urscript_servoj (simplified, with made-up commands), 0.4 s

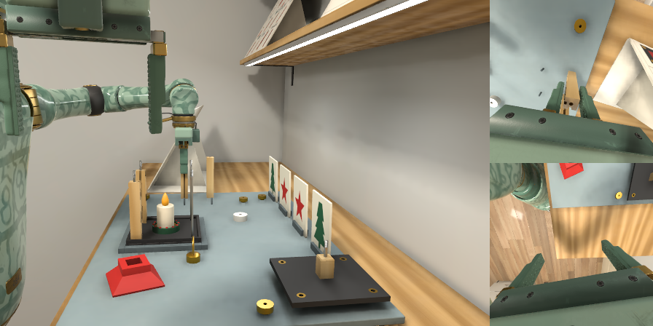R joints 137 65 -88 117 -118 149 -102, 362 -301 293, -1 1 -100, 98 18 -1, 110. L joints 108 76 -93 104 -125 115 -10, 452 428 101, 0 0 -100, 1 100 0, 28. Torso joints 276. Base. Camera 447 -678 322, 16 97 -18, 99 -16 2
right: servoj([2.3937, 1.1288, -1.5320, 2.0362, -2.0680, 2.6072, -1.7818])
right: rq_move(0)
left: servoj([1.8903, 1.3288, -1.6301, 1.8210, -2.1865, 2.0106, -0.1797])
left: rq_move(189)
set_torso([0.276])
set_base([0.000, 0.000, 0.0000])

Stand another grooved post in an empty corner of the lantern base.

left: servoj([1.8975, 1.3298, -1.6287, 1.8220, -2.1888, 2.0224, -0.1857])
left: rq_move(254)
set_base([0.000, 0.000, -0.0001])
